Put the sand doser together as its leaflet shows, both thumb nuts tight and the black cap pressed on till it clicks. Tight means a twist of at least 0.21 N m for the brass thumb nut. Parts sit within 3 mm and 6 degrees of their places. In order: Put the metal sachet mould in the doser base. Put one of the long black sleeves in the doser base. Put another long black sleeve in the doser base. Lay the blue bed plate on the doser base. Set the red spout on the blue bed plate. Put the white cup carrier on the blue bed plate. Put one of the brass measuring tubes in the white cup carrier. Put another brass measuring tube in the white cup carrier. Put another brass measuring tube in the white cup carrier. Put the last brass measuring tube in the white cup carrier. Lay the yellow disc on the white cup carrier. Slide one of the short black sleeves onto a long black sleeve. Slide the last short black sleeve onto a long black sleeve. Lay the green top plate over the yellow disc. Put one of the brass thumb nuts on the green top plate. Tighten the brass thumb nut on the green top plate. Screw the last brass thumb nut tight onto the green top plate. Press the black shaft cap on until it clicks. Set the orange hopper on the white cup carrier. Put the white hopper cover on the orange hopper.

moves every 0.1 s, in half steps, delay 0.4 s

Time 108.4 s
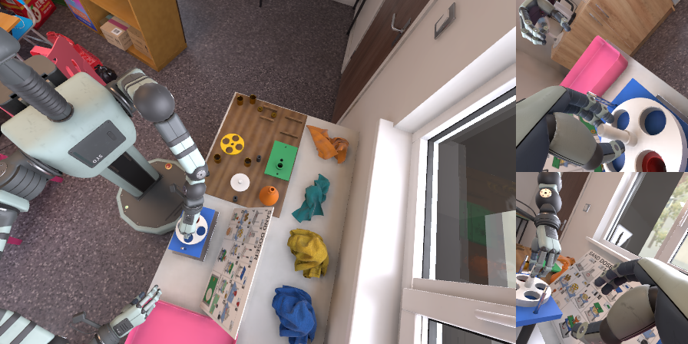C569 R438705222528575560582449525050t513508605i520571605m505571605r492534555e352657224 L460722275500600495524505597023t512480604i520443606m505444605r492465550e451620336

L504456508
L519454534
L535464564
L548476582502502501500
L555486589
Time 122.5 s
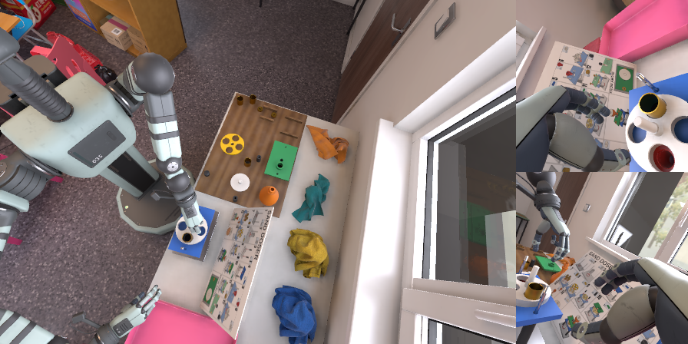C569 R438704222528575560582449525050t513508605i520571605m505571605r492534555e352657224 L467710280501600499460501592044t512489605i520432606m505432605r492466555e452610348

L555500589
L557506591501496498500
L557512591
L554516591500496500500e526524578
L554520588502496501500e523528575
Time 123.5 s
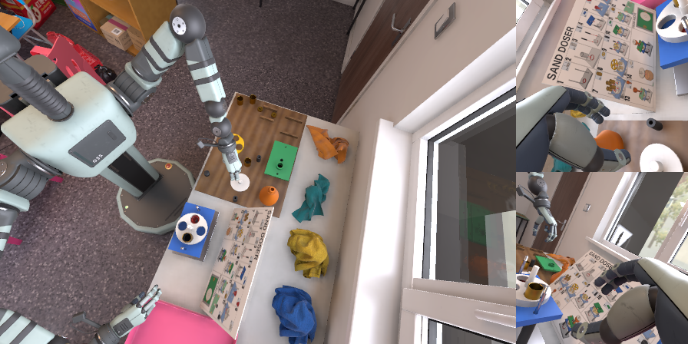C569 R438705222528575560582449525050t513508605i520571605m505571605r492534555e352657224 L497713329500600499454501589044t512489605i520432606m505432605r492466555e466612393

L541562569502498501500
L531578556502498501500
L519584537500498500500
L510584523
L503572510e529564502
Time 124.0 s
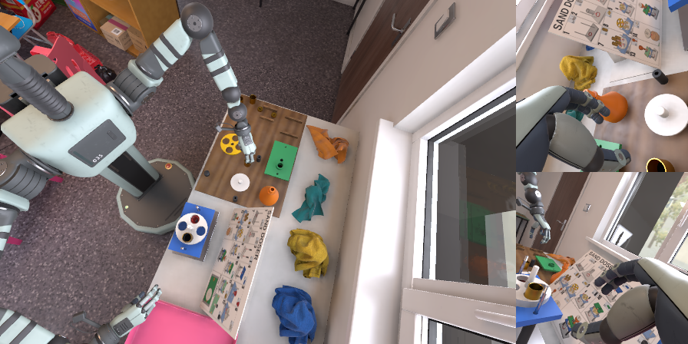C569 R438704222528575560582449525050t513508605i520571605m505571605r492534555e352657224 L511723351501600499452501588044t512489605i520432606m505432605r492466555e470621408

L499552502e521548498
L497532500
L497512500
hold
hold
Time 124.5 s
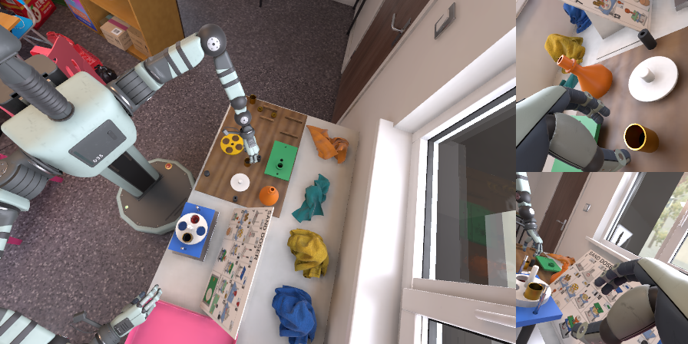C569 R438704222528575560582449525050t513508605i520571605m505571605r492534555e352657224 L515745358500600499451500587044t512489605i520432606m505432605r492466555e478638411

hold
hold
L496498499
hold
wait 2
L500514500t500502500i500498500m500498500
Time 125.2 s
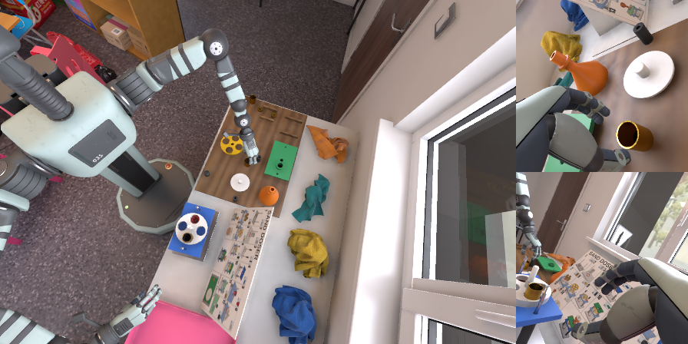C569 R438704222528575560582449525050t513508605i520571605m505571605r492534555e352657224 L515748358500600499451501587044t512489605i520432606m505432605r492466555e480642410

L498530499
L498534499m500498500
L500530500
L497526500
L497520500
L499512502
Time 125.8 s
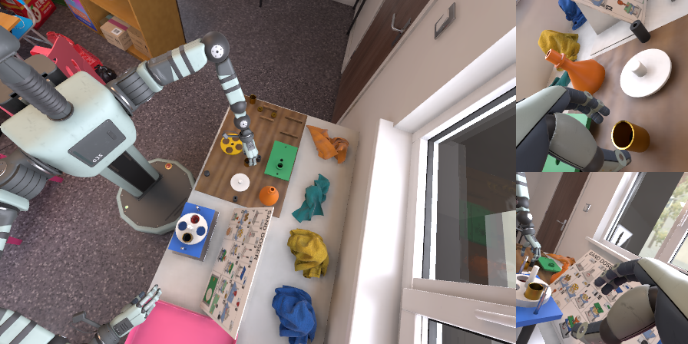C569 R438704222528575560582449525050t513508605i520571605m505571605r492534555e352657224 L515751357500600499451501587047t512490605i520431606m505431605r492466555e481644409

hold
hold
hold
Lt500496500i500503500m500503500
Lt500495500i500505500m500505500
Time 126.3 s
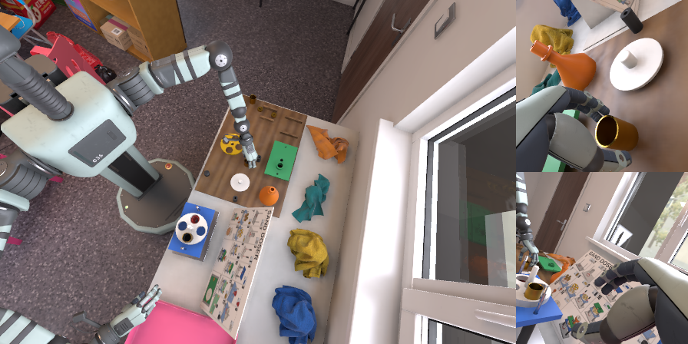C569 R438704222528575560582449525050t513508605i520571605m505571605r492534555e352657224 L515758357500600499451501587048t512491605i520430606m505430605r492466555e483650407

Lt500495500m500505500
Lt500495500i500505500m500505500
Lt500496500i500505500m500505500
Lt500496500i500505500m500505500
Lt500496500i500506500m500505500
Lt500499500i500501500m500505500
Lt501497499i500502499m500501499
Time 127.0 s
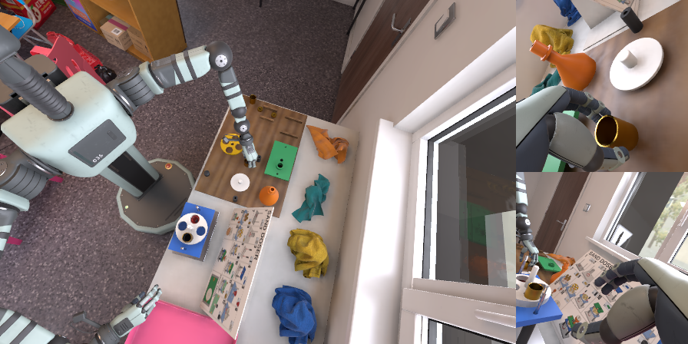C569 R438704222528575560582449525050t513508605i520571605m505571605r492534555e352657224 L515758357500600499451501587038t512486605i520436606m505435605r492466555e483650407

Lt501491498i500504499m500502499r500500499
Lt501485497i499507498m500504498r500500497
Lt501485497m500506498
L497486500i499508498m500507498
L497464500r500500498
L498440499r500500498
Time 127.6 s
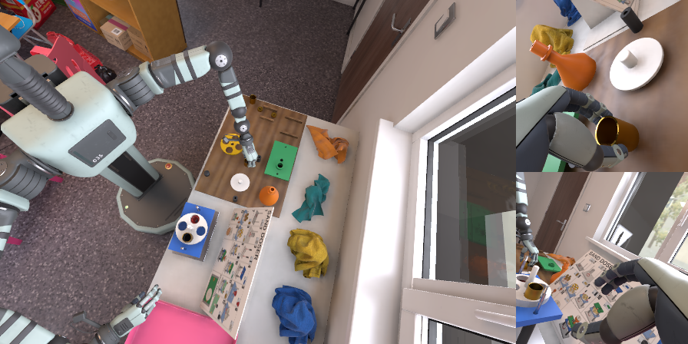C569 R438704222528575560582449525050t513508605i520571605m505571605r492534555e352657224 L515758357500600499451501587031t513483604i520440605m505440605r492466555e483650407

L498418499500498500500r500500498
L496406495
L494402485r500500498
L492402471500498500500e466434495
L487408458500496500500
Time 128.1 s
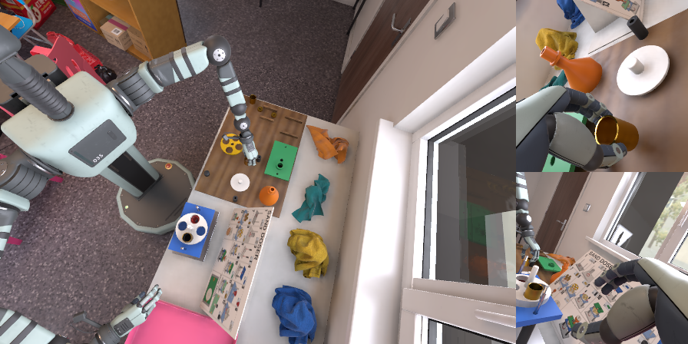C569 R438704222528575560582449525050t513508605i520571605m505571605r492534555e352657224 L515751357500600499451501587029t512482604i520440605m506441605r492466551e481644409

L481418446500496500500r500499499
L477426435500494500500
L474436425500494500500
L473444419500494500500r500499499
L470452414500494500500
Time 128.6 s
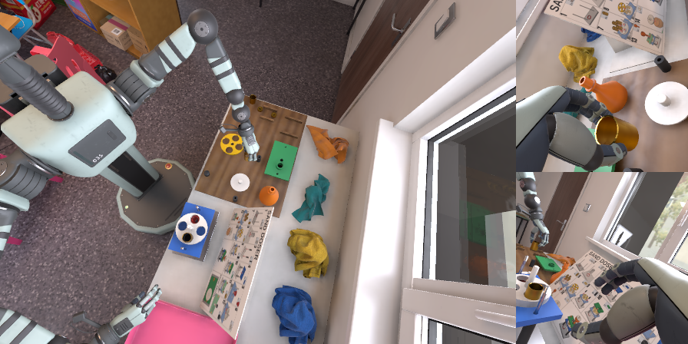C569 R438704222528575560582449525050t513508605i520571605m505571605r492534555e352657224 L513725351500600499449501586029t512482604i520440605m506441605r492466549e472625409

L464458415500492500500
L457462415498492499500
L450468417498492499500
L440476420500492500500
L432486424500492500500
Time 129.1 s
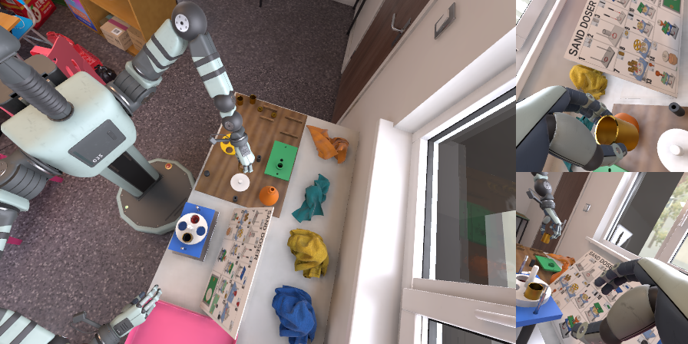C569 R438704222528575560582449525050t513508605i520571605m505571605r492534555e352657224 L507709330501600500444501583029t512482604i520440605m506441605r492465548e466612395

L426494429498492499500
L423500436497492500500
L419506441499492502500
L418510443500492500500
L420518447500492500500
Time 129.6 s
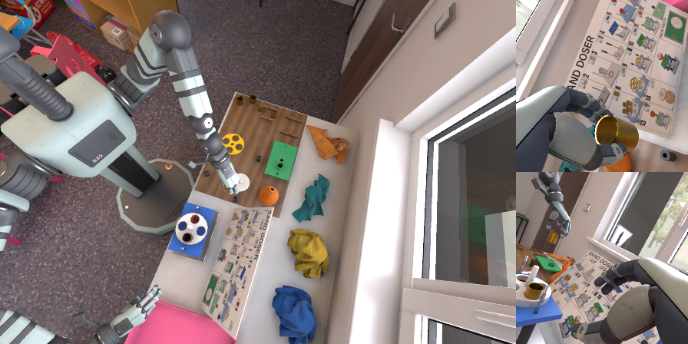C569 R438704222528575560582449525050t513508605i520571605m505571605r492534555e352657224 L493701307501600500437501578029t512482604i520440605m506441605r492465547e458605374

L425534451500492500500
L442552464
L468568483497498500500
L488566496497498500500
L499552502e517538465
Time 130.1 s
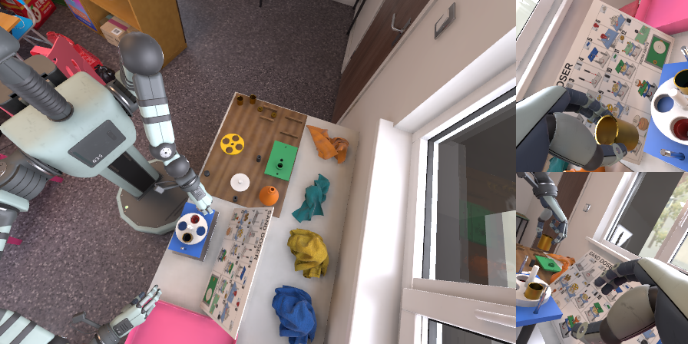C569 R438705222528575560582449525050t513508605i520571605m505571605r492534555e352657224 L471704289502600500432501573029t512482604i520440605m506441605r492465547e445604353

L500530503
L498512503
hold
hold
hold
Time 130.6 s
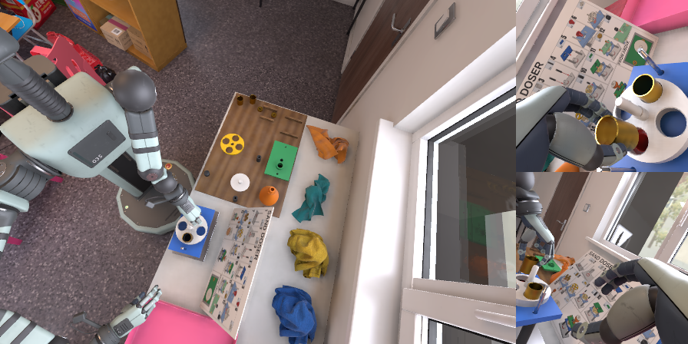C569 R438705222528575560582449525050t513508605i520571605m505571605r492534555e352657224 L463720283502600499429502571029t512482604i520440605m506441605r492465547e443613337

hold
hold
L502498504
hold
hold
L499498504
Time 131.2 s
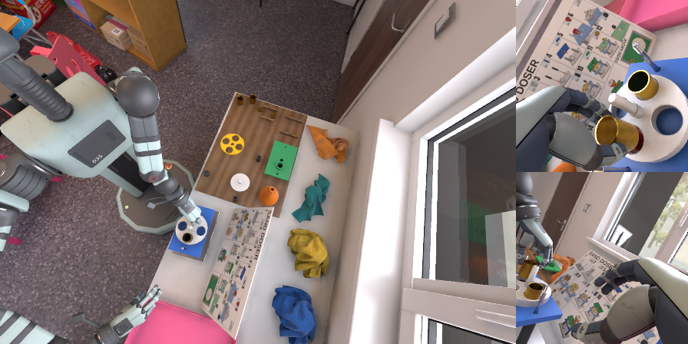C569 R438705222528575560582449525050t513508605i520571605m505571605r492534555e352657224 L463722283502600499429502571029t512482604i520440605m506441605r492465547e444614336

hold
L500500503
L500506503502500501500
L499514504
L499514504e513514492
L499510502e520514497
L499508502e521516498
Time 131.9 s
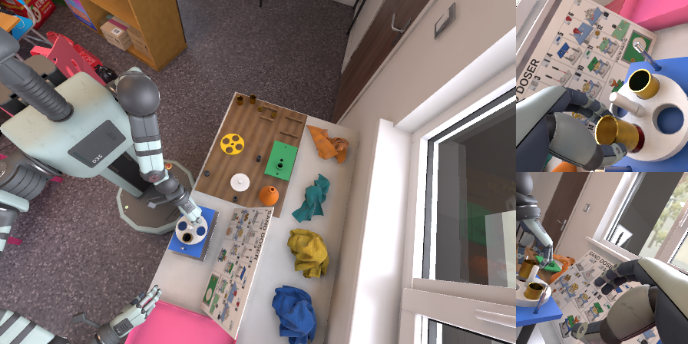C569 R438705222528575560582449525050t513508605i520571605m505571605r492534555e352657224 L463722284502600499429502571029t512482604i520440605m506441605r492465547e444614336

L500510503e520516497
L500514503
L498518503
L499512504
hold
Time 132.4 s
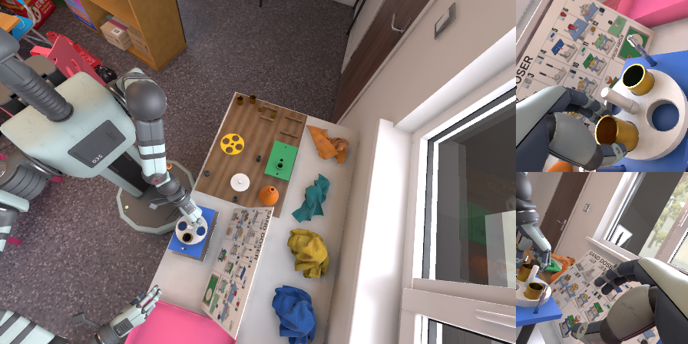C569 R438705222528575560582449525050t513508605i520571605m505571605r492534555e352657224 L463725284501600500430501571029t512482604i520440605m506441605r492465547e447618335

L500498503499500502500
hold
hold
Lt501489498i499506499m499505499r500499500
Lt500496500i500502500m500502500r500499500
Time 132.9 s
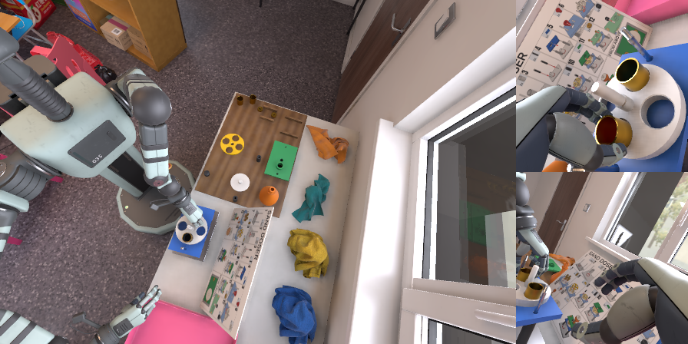C569 R438705222528575560582449525050t513508605i520571605m505571605r492534555e352657224 L463729284501600500430501571029t512482604i520440605m506441605r492465547e449620334

Lt500501500i500499500m500499500r500501500
Lr500501500
Lt500501500i500499500m500499500
Li500499500m500499500
L498500503t500503500i500497500m500497500
Lt500506500i500493500m500493500r500500502
Lt500507500i500492500m500492500r500501505
hold
Lr500501505
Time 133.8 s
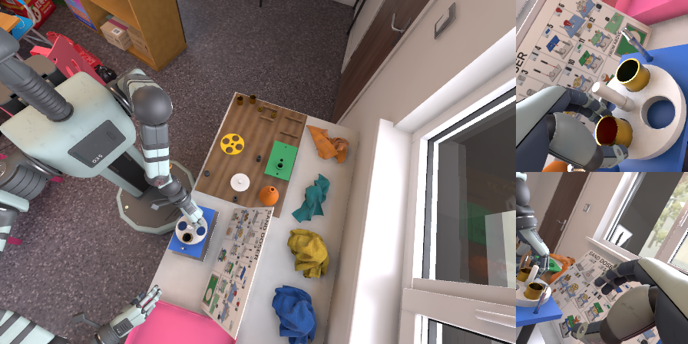C569 R438705222528575560582449525050t513508605i520571605m505571605r492534555e352657224 L463729284500600500430501571033t512484605i520439605m505439605r492465547e449620334

Lr500500504
L500494503m500499500
L500476503
L502452504
L504432515500504500500
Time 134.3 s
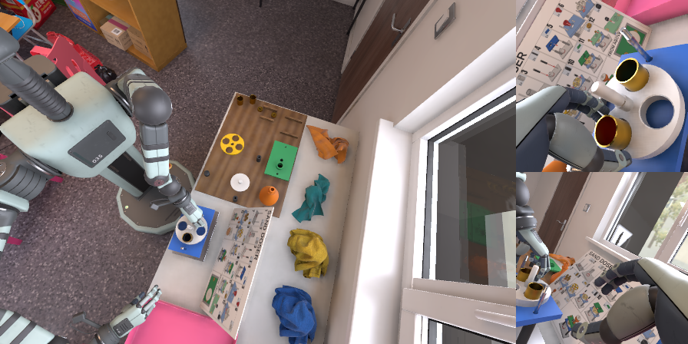C569 R438705222528575560582449525050t513508605i520571605m505571605r492534555e352657224 L463729284500600500430501571048t512491605i520430605m506431605r492466553e449620334

L507422533500510500500
L519438562500520503500
L526464588502528504500
L530482600501532506500
L530490603501534506500
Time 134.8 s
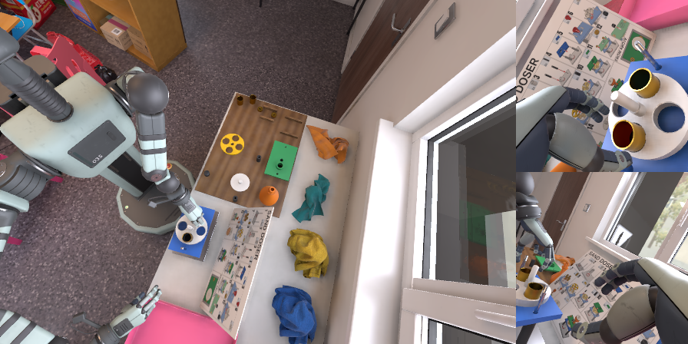C569 R438705221528575560582449525050t513508605i520571605m505571605r492534555e352657224 L463719285501600500430501572049t512492605i520430605m506430605r492466555e448613340

L529492605502536504500
L529490605502536504500
L527492603502534504500e519540650
L525494599502534504500e503542632
L521496578500528503500
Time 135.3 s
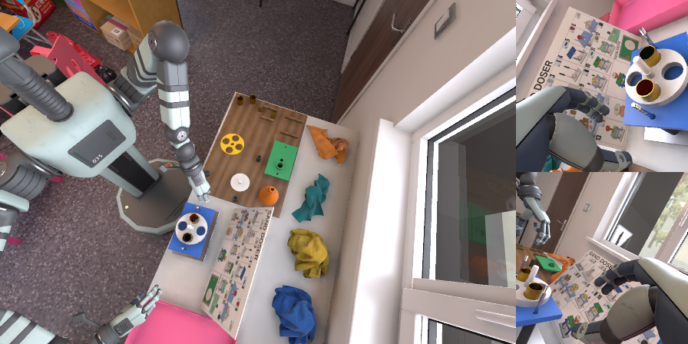C569 R438705222528575560582449525050t513508605i520571605m505571605r492534555e352657224 L469710307497600500451498587049t512492605i520430605m506430605r492466555e460607373

L513496555500520503500
L509500544503516502500e473472492
L511500541502514501500e461434443
L514496551502518501500e464446445
L519496574500526503500e476470469
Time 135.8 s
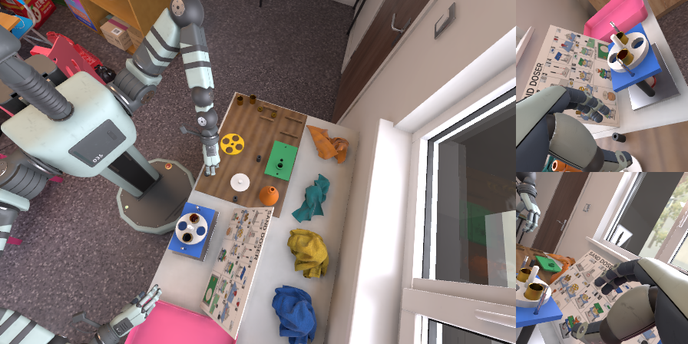C569 R438704222528575560582449525050t513508605i520571605m505571605r492534555e352657224 L475708333493600502481497598049t512492605i520430605m506430605r492466555e463616410

L524500598501532506500e491484476
L528504606501534506500e506494469
L529506605501534506500e521504463
L526508602502534504500e533514463
L524508601504534505500e541522473
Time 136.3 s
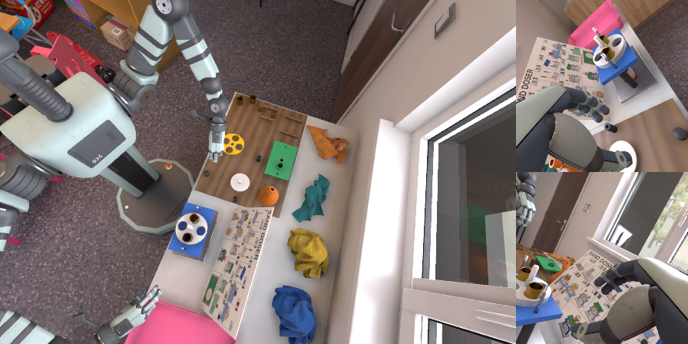C569 R437705221528575560582449525050t513508605i520571605m505571605r492534555e352657224 L479708348492600504499496600049t512492605i520430605m506430605r492466555e455606404

L524510601502536507500e542532494
L524512601501534506500
L524516604501534506500
L524516601501534506500
L525518596502534504500
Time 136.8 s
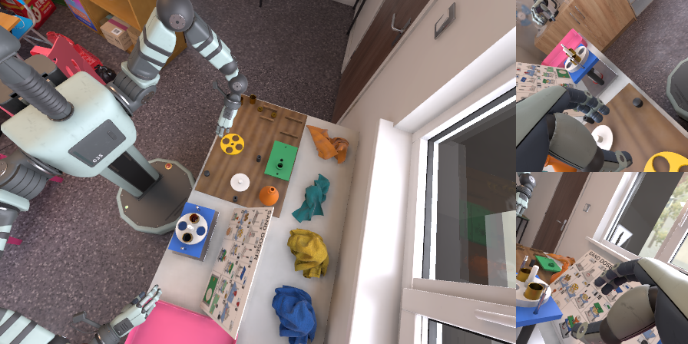C569 R438705222528575560582449525050t513508605i520571605m505571605r492534555e352657224 L486709376490599508532496595049t512492605i520430605m506430605r492466555e460607396

L525518596502534504500
L524520598502534504500
L522520600502534504500
L524520598501534506500
L523524595501532506500
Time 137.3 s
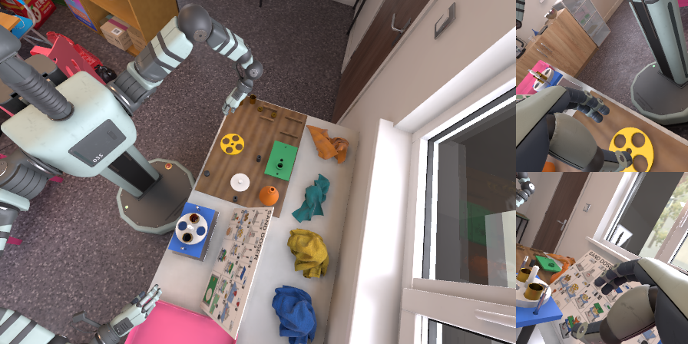C569 R438704222528575560582449525050t513508605i520571605m505571605r492534555e352657224 L493714404488599512561498579049t512492605i520430605m506430605r492466555e470619401

L521534591502532504500
L520548583503530502500
L515568566502524501500
L509582547500516500500
L504586528500508500500
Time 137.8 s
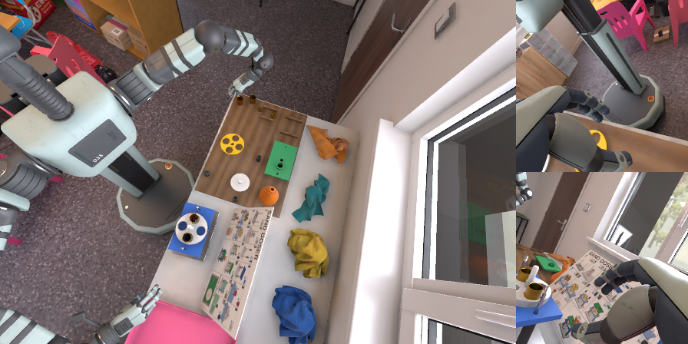C569 R438704222528575560582449525050t513508605i520571605m505571605r492534555e352657224 L500720431488598516583501556049t512492605i520430605m506430605r492466555e478636410

L502576511500504500500
L499556502
L496538499
hold
L498502499
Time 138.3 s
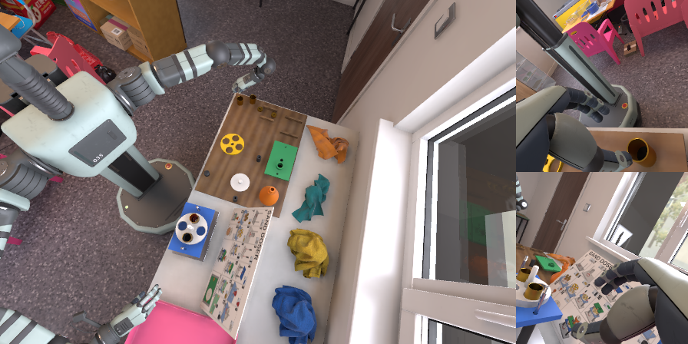C569 R438704222528575560582449525050t513508605i520571605m505571605r492534555e352657224 L504740447489598519592503538049t512492605i520430605m506430605r492466555e481660417

hold
hold
L497498500
hold
L494498498
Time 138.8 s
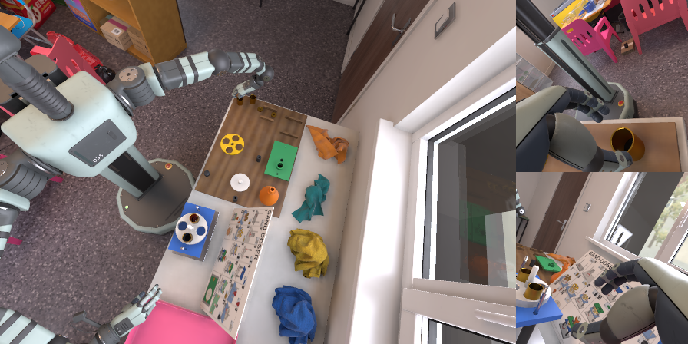C569 R438704222528575560582449525050t513508605i520571605m505571605r492534555e352657224 L504749448490598519593503538049t512492605i520430605m506430605r492466555e481667417

L495498496
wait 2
L496514499501500498500
L493530500501500496500
L493534500501500496500
L496530499
L497526500
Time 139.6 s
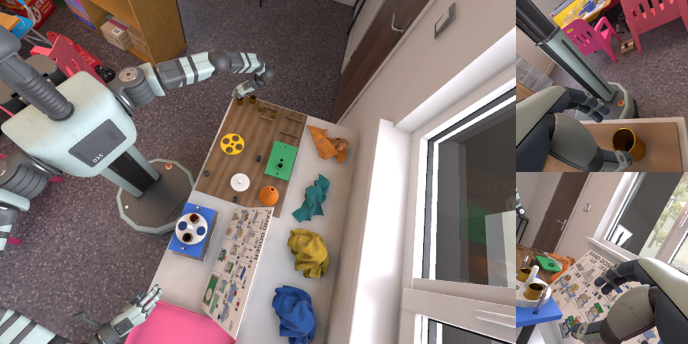C569 R438704222528575560582449525050t513508605i520571605m505571605r492534555e352657224 L504749447490598519593503538049t512492605i520430605m506430605r492466555e481667417

L497524500
hold
L497502500
hold
hold
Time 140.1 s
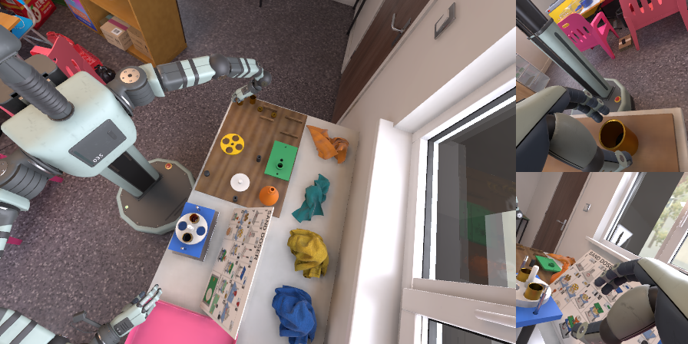C569 R438704222528575560582449525050t513508605i520571605m505571605r492534555e352657224 L504757447491598520593500538049t512492605i520430605m506430605r492466555e480673416

Lt500498500i500502500m500502500
Lt500495500i500505500m500505500
Li500505500
Lt500495500i500505500m500505500
Lt500496500i500505500m500505500
Lt500496500i500505500m500505500
Lt500496500i500505500m500505500
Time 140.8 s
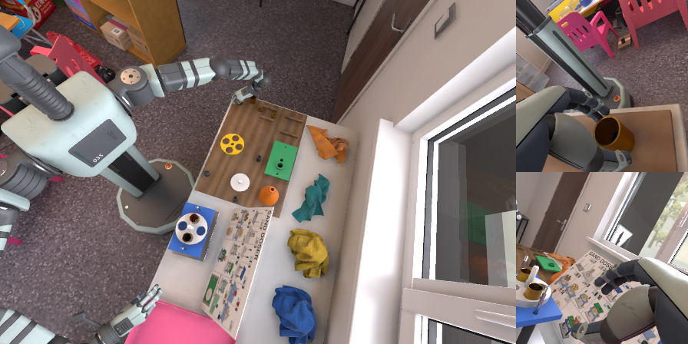C569 R438704222528575560582449525050t513508605i520571605m505571605r492534555e352657224 L504759447492598520593500538046t512490605i520432605m506432605r492466555e480674416

Lt500496500i500505500m500505500
Lt500500499i500505500m500501500
Lt500496499i500501499m500502499
Lt501490498i499503499m500504498r500500498
Lt502484497i499504499m500506498
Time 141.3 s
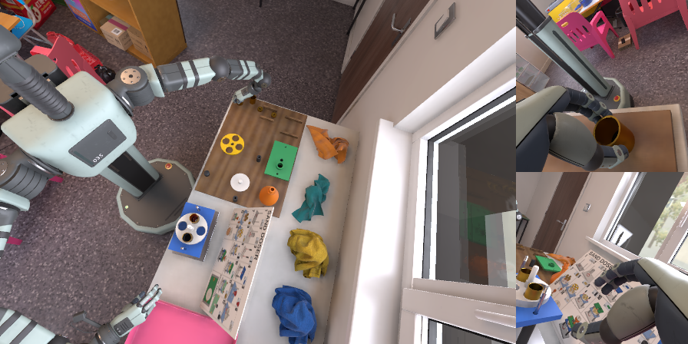C569 R438704222528575560582449525050t513508605i520571605m505571605r492534555e352657224 L504759447492598520593500538032t512484605i520440605m506439605r492466555e480674416

L498494499t502484497i499506499r500500497
L498474499t501485497i499507498m499507498
L499456492r500500498
L502452464501496498500r500500498
L505458434501490498500i499507499r500500498
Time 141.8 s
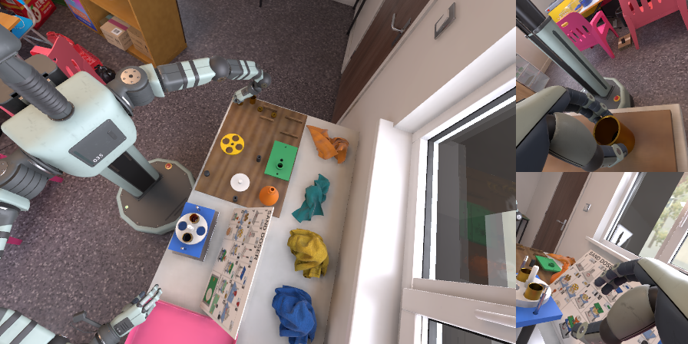C569 R438704222528575560582449525050t513508605i520571605m505571605r492534555e352657224 L504759447492598520593500538029t513482604i520441605m506440605r492466554e480674416

L506468412500486500500
L509478402500484500500r500500498
L510482397500482500500
L510482397499482502500
L509482399498484499500t500486497r500499498
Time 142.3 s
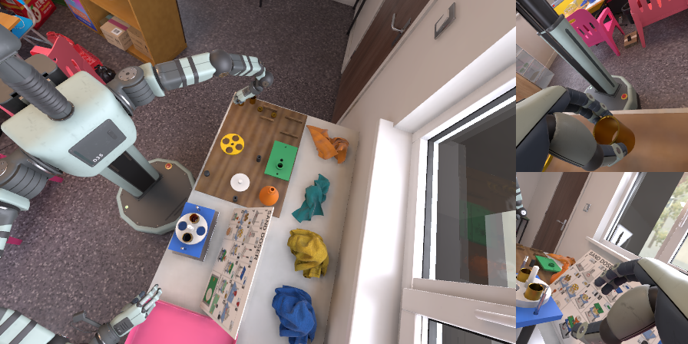C569 R438704222528575560582449525050t513508605i520571605m505571605r492534555e352657224 L505749437492598520591499542029t513482604i520441605m505441605r492466550e483664412

L509482399498484499500
L509480399500484500500
L508480396500482500500
L506482399498482499500
L503482400498484499500
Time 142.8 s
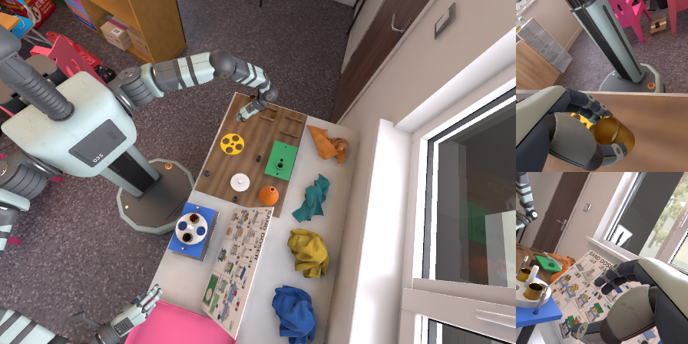C569 R438704222528575560582449525050t513508605i520571605m505571605r492534555e352657224 L509744409489598518583499556029t512482604i520441605m505441605r492465548e486653401

L499480399498484499500
L493480397500482500500
L488478400500482500500e498480483
L486478402498484499500e495480484
L482478404498484499500e498486476
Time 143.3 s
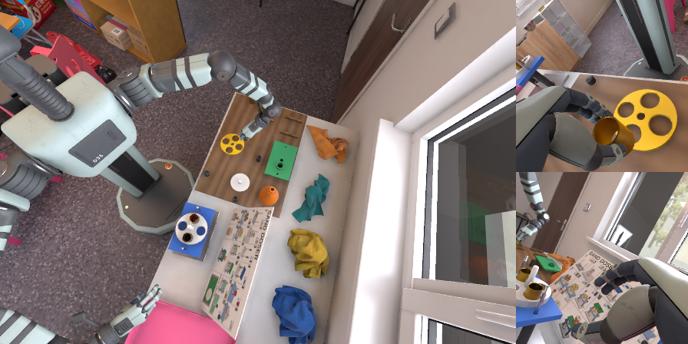C569 R438704222528575560582449525050t513508605i520571605m505571605r492534555e352657224 L511739381486598516573499569029t512482604i520441605m505440605r492465547e486647394

L476478402498482499500
L474476402498482499500
L471476403499482502500
L464476405499482502500
L462476408498484499500
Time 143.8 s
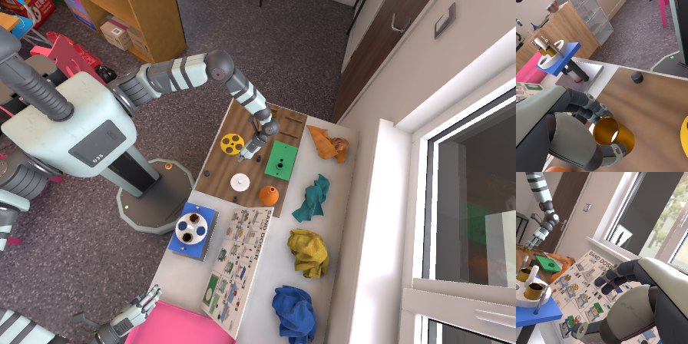C569 R438704222528575560582449525050t513508605i520571605m505571605r492534555e352657224 L508734353484598514561499579029t512482604i520441605m505440605r492465547e485641387

L458474410498484499500
L455476411500482500500
L451476413498484499500
L450476414498484499500
L448474416498484499500
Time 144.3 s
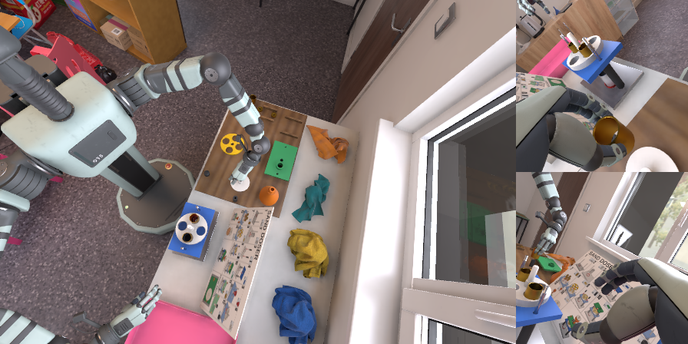C569 R438705222528575560582449525050t513508605i520571605m505571605r492534555e352657224 L499727326482598511547499588029t512482604i520441605m505440605r492465547e483636379

L447474415500484500500
L447474415499484502500e487496458
L447476415499484502500e485498456
L448476416498484499500e482496451
L452478418498484499500
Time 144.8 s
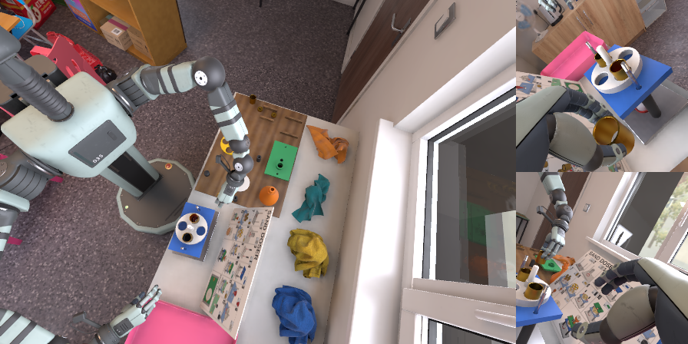C569 R438705222528575560582449525050t513508605i520571605m505571605r492534555e352657224 L486721301481598508532499595029t512482604i520441605m505440605r492465547e479630370

L456494429498486499500
L464514448500490500500
L481528473500494500500
L495532494
L499520504
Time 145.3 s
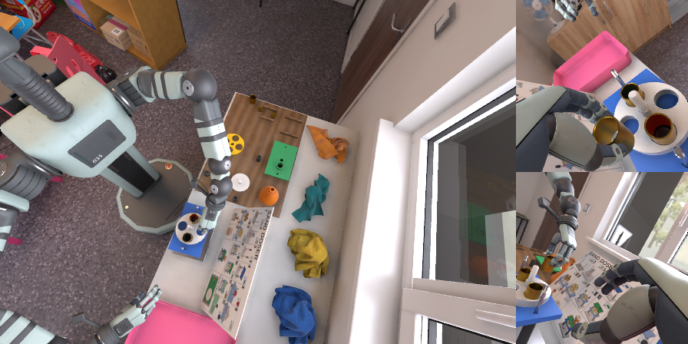C569 R438705222528575560582449525050t513508605i520571605m505571605r492534555e352657224 L473715277480598505518499598029t512482604i520441605m505440605r492465547e474628357

hold
L499498504
hold
hold
hold
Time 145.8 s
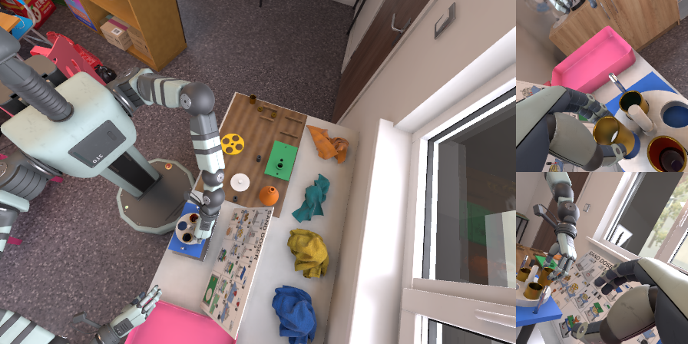C569 R438705222528575560582449525050t513508605i520571605m505571605r492534555e352657224 L469722272480598504514499599029t512482604i520441605m505440605r492465547e473632349

L502500504
L502500507
hold
hold
hold
L498504503496500499500
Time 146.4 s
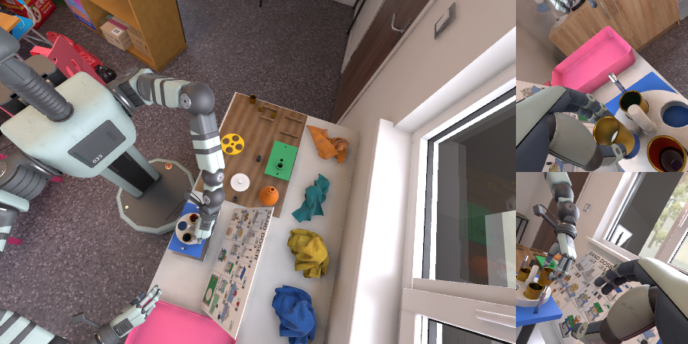C569 R438705222528575560582449525050t513508605i520571605m505571605r492534555e352657224 L469722272480598504514499599029t512482604i520441605m505440605r492465547e473633349

L495512504494500501500
L496514505496500499500
L498510503
L498510503
L499512502
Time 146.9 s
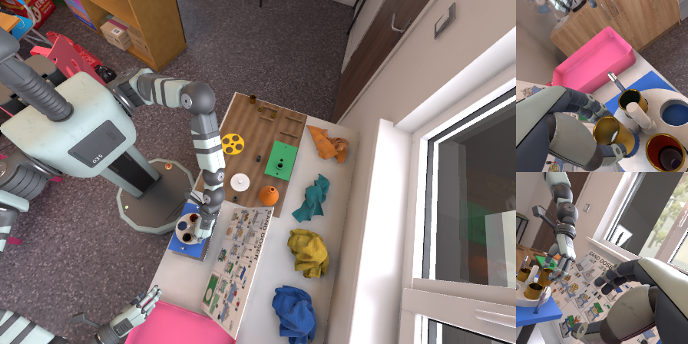C569 R438705222528575560582449525050t513508605i520571605m505571605r492534555e352657224 L469723272480598502514501599029t512482604i520441605m505440605r492465547e474633350

L500514503
L499516504
L499510504i499508498m501507498r499499500
hold
hold
